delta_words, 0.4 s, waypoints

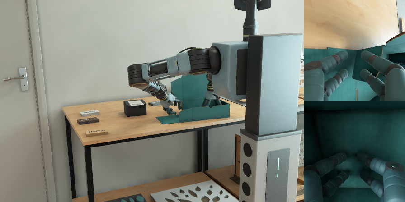R 335 529 1912, 0 100 6, -96 2 -27, 16, tips 19 -20 129, 19 12 128, -19 18 130, -19 -18 131. L 119 495 1886, 47 65 59, 70 -68 20, 20, tips 19 18 131, 19 -18 131, -19 -19 132, -19 18 131. Base. Camera 545, -1 23 97, 100 3 0

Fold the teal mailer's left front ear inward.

R down 15 tipleft 1 open 3t500502501i500505502m500498499r500502499 L right 71 down 7 away 15 ccw 2 tipleft 10t500500500i500500500m500500500r500500500
